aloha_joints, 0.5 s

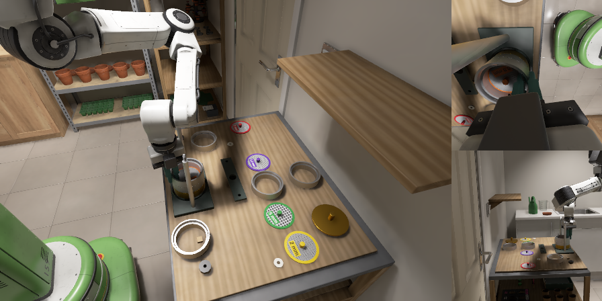R joints -30 82 122 135 -61 -74 -21, 518 -124 100, 0 0 -100, -100 1 0, 11. Torso joints 549. Base. Camera 467 -651 658, 30 68 -67, 91 -42 -2
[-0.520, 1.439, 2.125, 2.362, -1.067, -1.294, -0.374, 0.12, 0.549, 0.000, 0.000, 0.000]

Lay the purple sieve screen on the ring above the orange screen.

[-0.522, 1.439, 2.125, 2.362, -1.068, -1.292, -0.372, 0.32, 0.549, 0.000, 0.000, 0.000]
